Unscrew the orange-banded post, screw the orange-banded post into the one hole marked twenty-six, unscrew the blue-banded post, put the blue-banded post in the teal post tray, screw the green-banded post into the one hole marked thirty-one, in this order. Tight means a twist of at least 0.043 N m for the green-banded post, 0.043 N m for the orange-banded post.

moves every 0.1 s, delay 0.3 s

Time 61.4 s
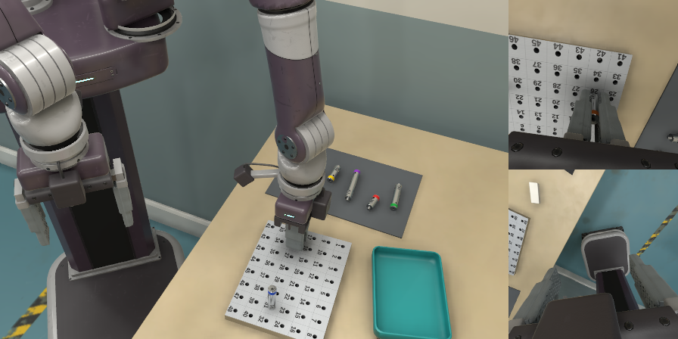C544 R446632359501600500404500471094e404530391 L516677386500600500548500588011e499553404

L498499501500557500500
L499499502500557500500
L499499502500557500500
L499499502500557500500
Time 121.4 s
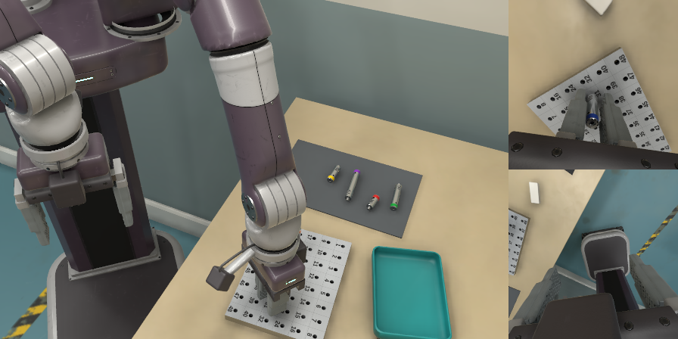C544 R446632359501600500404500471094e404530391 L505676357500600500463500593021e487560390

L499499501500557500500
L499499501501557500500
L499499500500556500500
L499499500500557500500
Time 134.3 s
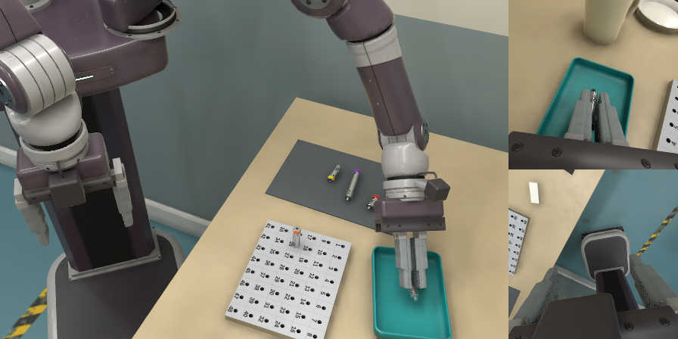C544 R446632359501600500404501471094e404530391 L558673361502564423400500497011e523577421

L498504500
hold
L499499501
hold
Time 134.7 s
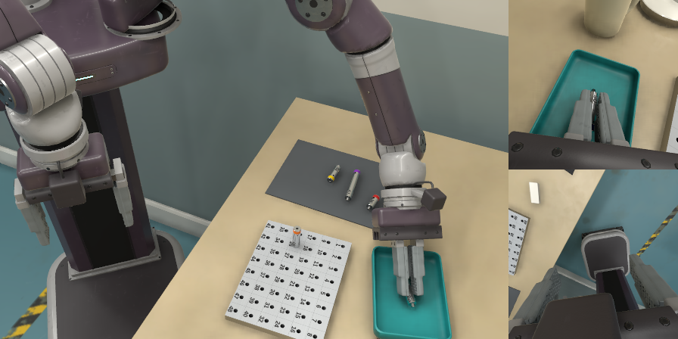C544 R446632359501600500404500471094e404530391 L558678361502564423400500497011e523581421

hold
L499498501500500500519
hold
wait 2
L499498500
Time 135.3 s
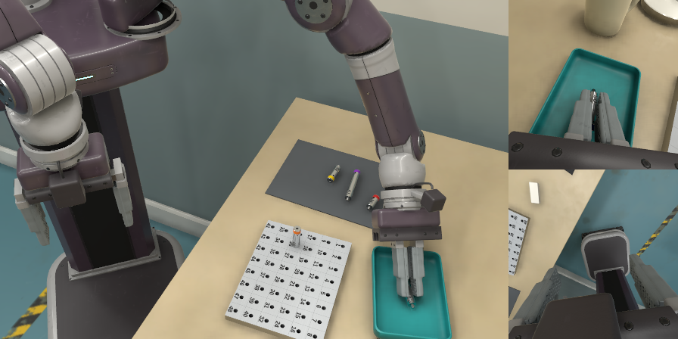C544 R446632359501600500404500471094e404530391 L558678361502564424400500497013e523582421

L499492500
L499485501
L499479506504499497500
L501477512509499493500
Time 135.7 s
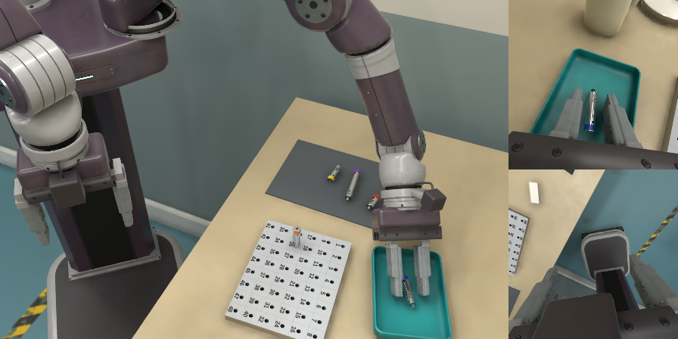C544 R446632359501600500404500471094e404530391 L558678361502564424400500497030e523582421

L503483521517499488500
L504492528524499484500
L504498533529500483500
L505500535531501483500
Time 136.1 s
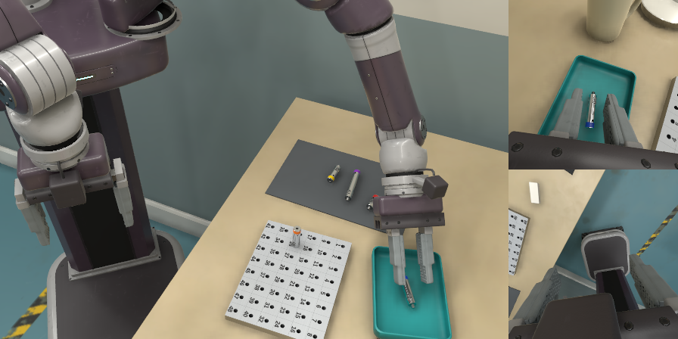C544 R446632359500600500404500471094e404530391 L559671363506568427400505496030e522572421

L505500536532503484500
L504500537533504486500
L504499538534504489500
L504499539535503491500
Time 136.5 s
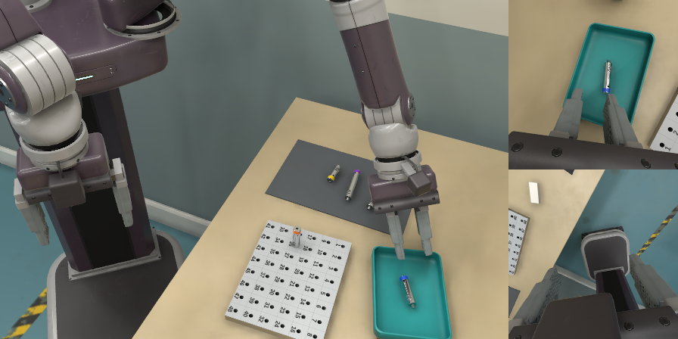C544 R446632359500600500404500471094e404530391 L561669375525587456404528502030e516559418

L503499540536502494500
L502498540536501497500
L500496542536499502500
L499495542535497505500
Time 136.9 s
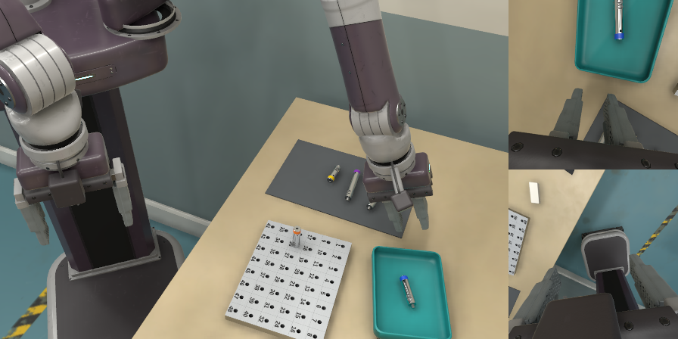C544 R446632359501600500404500471094e404530391 L564669391538592497411538524030e514555411

L498498539532495508500
L498500534527494509500
L498502524518494507500
L498503514511496504500
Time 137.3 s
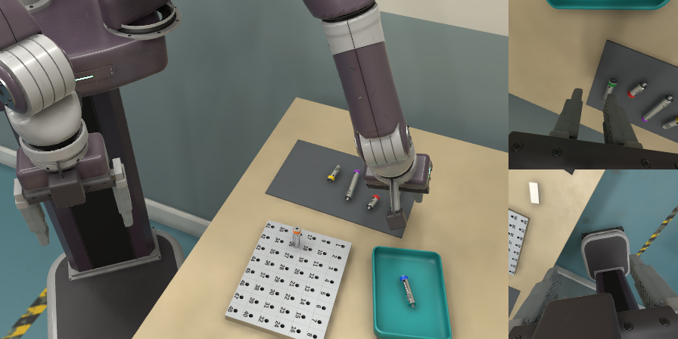C544 R446632359501600500404501471094e404530391 L565668407537583541410520539030e514561406

L498502506
hold
L499499501
hold
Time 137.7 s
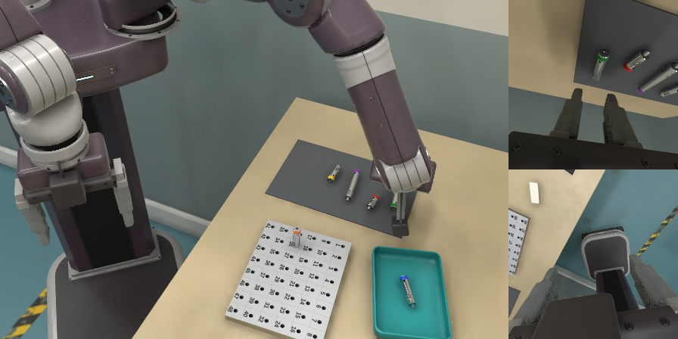C544 R446632359501600500404500471094e404530391 L565669417525572565406500535030e516572405

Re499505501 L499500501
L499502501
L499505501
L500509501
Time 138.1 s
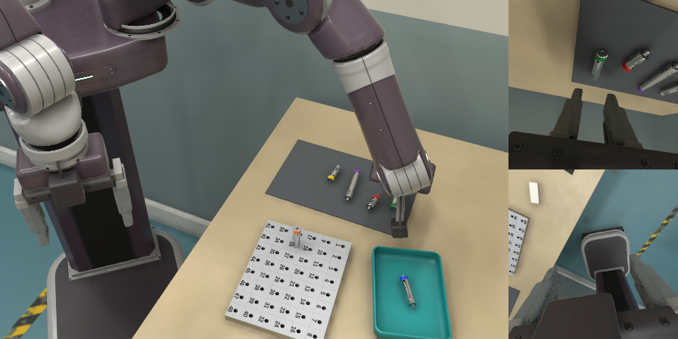C544 R446632359501600500404501471094e404530391 L565670418525571566406500535030e516574405

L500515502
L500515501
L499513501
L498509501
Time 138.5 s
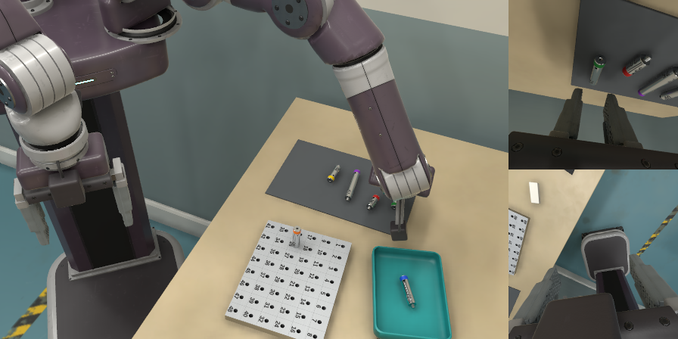C544 R446632359501600500404501471094e403531392 L565672418525571566406500535030e517576405

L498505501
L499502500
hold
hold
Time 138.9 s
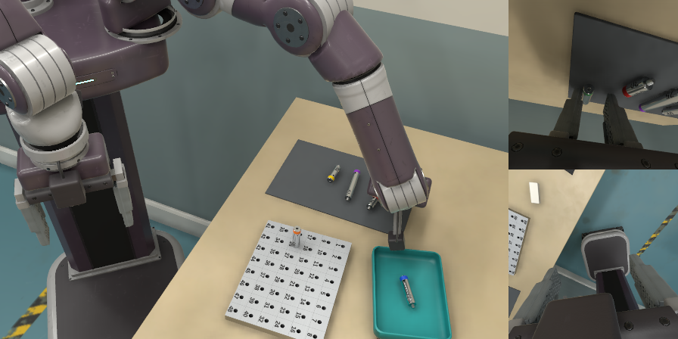C544 R446632359501600500404500471094e403531392 L565678418524571566406500535030e517582405

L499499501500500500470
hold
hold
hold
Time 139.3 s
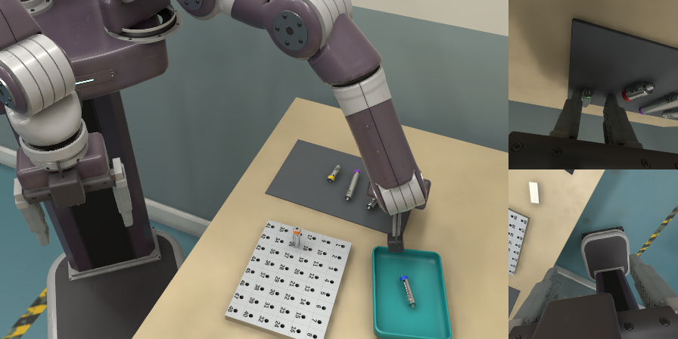C544 R446632359501600500404501471094e403531392 L565679418525571566406500535030e517583405

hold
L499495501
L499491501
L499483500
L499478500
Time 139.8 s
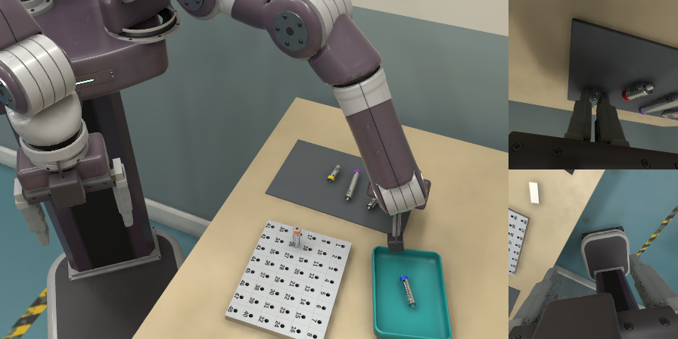C544 R446632359501600500404500471094e403531392 L565679418524571566406500535011e517583405

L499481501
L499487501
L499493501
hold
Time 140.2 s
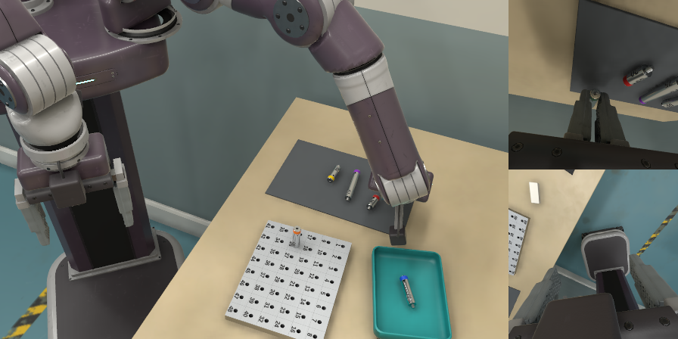C544 R446632359501600500404500471094e403531392 L565673418525571566406500535011e517577405

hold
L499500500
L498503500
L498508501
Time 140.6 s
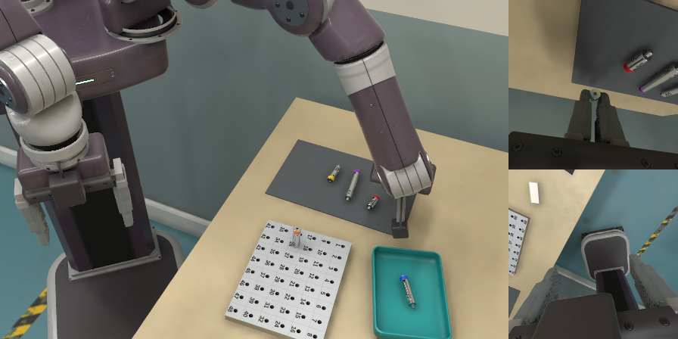C544 R446632359501600500404500471094e403531392 L565670418524571566406500535011e517574405

L499512501
L499514501
L499513500
L499510500
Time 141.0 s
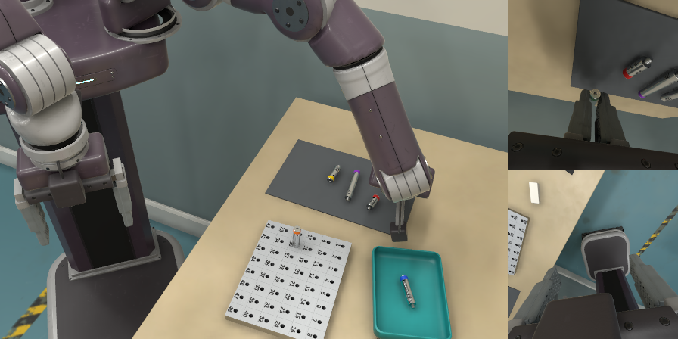C544 R446632359501600500404501471094e403531392 L565673418524571567406499535011e517576405

L499506501500500500512
L499502501
hold
hold
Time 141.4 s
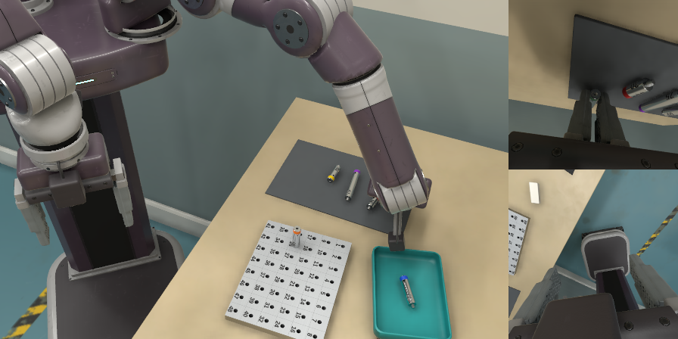C544 R446632359501600500404501471094e403531392 L565679418524571567406499535011e517582405

hold
L500498504
L501497508
L503497513
L505498516
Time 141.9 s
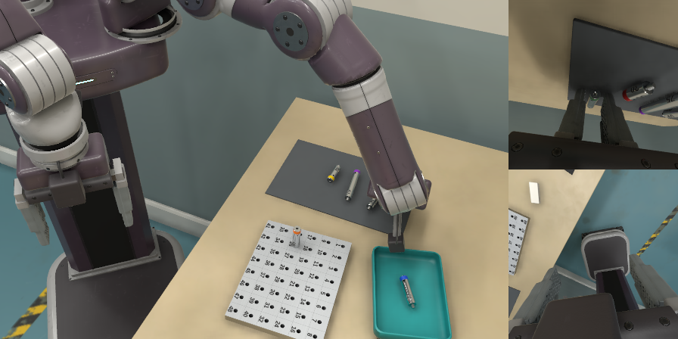C544 R446632359501600500404500471094e403531392 L565679418524571567406499535023e517583405

L504499514
L502500510
L501500505
hold
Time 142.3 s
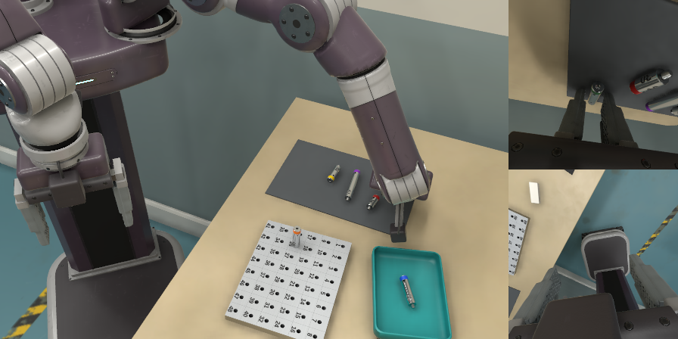C544 R446632359501600500404501471094e403531392 L567679424524571567406499535023e519582407

hold
hold
L499499501499500499476
hold
L499499501500500500500
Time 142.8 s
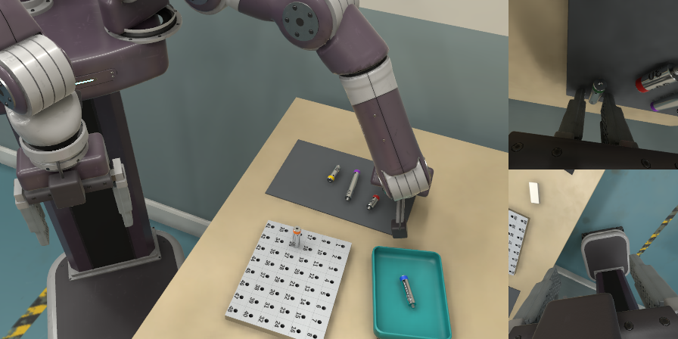C544 R446632359501600500404501471094e403531392 L568679425524571567406499535023e520582409

L499499501
L499497501
L499493501
L499487501
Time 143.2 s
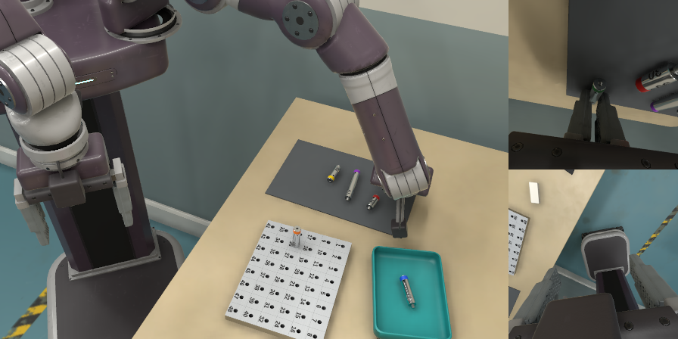C544 R446632359501600500404500471094e403531392 L568679425524571566406500535011e520581409

L498480500
L498479500
L499483501
L499490501
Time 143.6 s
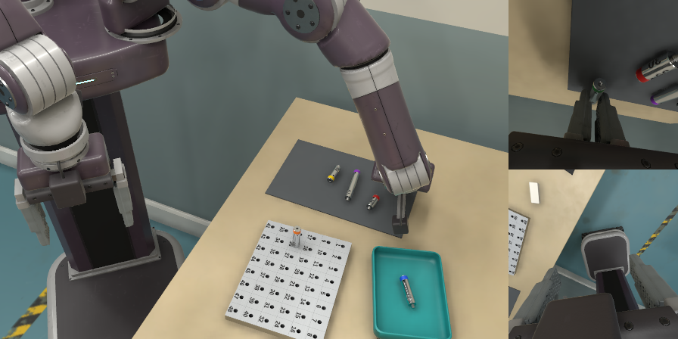C544 R446632359501600500404500471094e403531392 L568676425525571566406500535011e520579409

hold
hold
hold
L496497496498502500500
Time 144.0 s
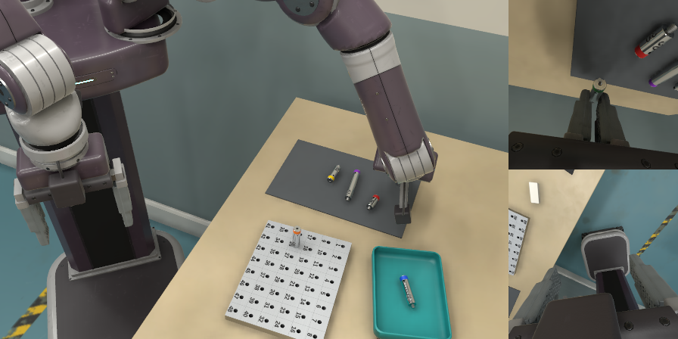C544 R446632359501600500404500471094e403531392 L568670425524571566406500535011e519573409

L490496490494503500500
L480496480488506501500
L472497470482508502500
L465498463477509503500
L462499459474508504500
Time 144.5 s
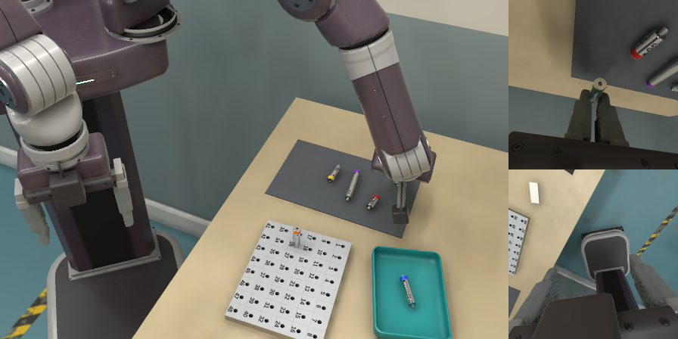C544 R446632359500600500404500471094e403531392 L566670423526573563407501537011e518570408

L460500457472506506500
L459500456471504508500
L458499456470502510500
L457498456469500511500
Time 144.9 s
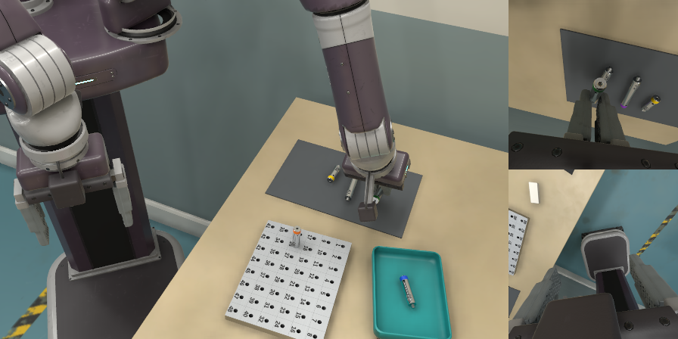C544 R446632359500600500404500471094e403531392 L553669409530589536412511546011e511556407

L456498457470499513500
L456497457470499515500
L455497458471498517500
L455496458471498519500
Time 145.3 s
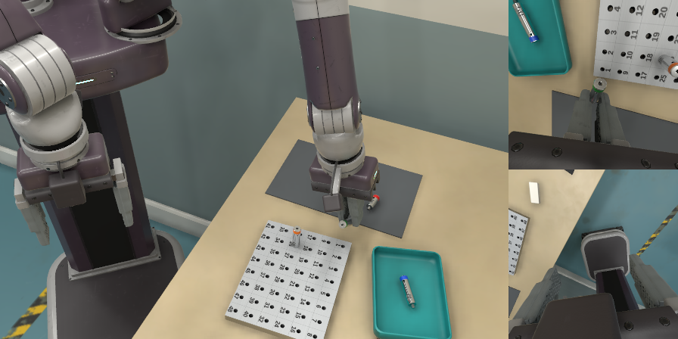C544 R446632359500600500404500471094e403531392 L537669390519598496412519543011e507547408

L456496459473499520500
L460496462475499520500
L469501471480499516500
L478506481486500511500
